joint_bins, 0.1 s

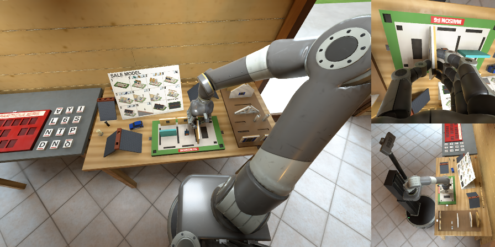R joints 41 30 59 125 -43 49 -72, 471 103 133, -2 10 -99, -13 99 11, 4, tips 0 -15 175, 30 13 178, 0 12 178, -30 13 177. Torso joints 769. Base. Head 1 57. Camera 11 158 811, 55 1 -83, 2 -100 0

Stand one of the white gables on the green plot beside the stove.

128 128 128 129 128 125 130 0 128 128 128 128 128 128 128 128 128 128 128 128 128 128 128 128 128 128
